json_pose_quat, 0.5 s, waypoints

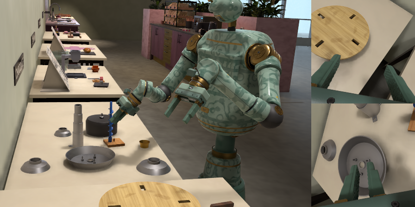R 540 -168 175, 60 -27 -75, -79 -36 -50, 15. L 551 375 348, 69 15 -71, 21 -98 0, 78. Base. Camera 1249 1429 708, -49 -84 -24, -87 49 5
{"right": {"position": [0.540, -0.168, 0.175], "rotation": [0.075, -0.750, 0.561, -0.343], "gripper": 0.015}, "left": {"position": [0.551, 0.375, 0.348], "rotation": [0.042, -0.919, -0.099, -0.379], "gripper": 0.078}, "base": [0.000, 0.000, 0.000]}

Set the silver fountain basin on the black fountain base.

{"right": {"position": [0.539, -0.169, 0.064]}, "left": {"position": [0.551, 0.374, 0.348]}}
